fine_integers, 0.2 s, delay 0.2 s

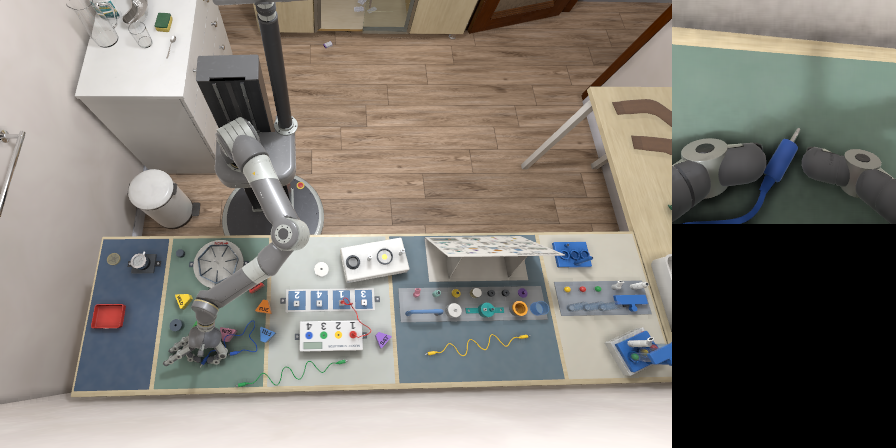R 779 -193 791, 68 -22 -70, -14 -98 17, 23, tips 0 -24 157, 30 125 157, 0 22 160, -30 124 157. Base. Camera 767 264 2279, -33 5 -94, 6 100 3
77873,-19298,79100,27192,-948,10890,2264,0,-2395,15741,3034,12501,15666,0,2199,15994,-3035,12448,15666,0,0,0

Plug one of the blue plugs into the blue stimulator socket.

77824,-19393,78847,27149,-917,10836,937,0,-1868,15750,3034,12507,15644,0,1347,15992,-3034,12426,15696,20,0,1
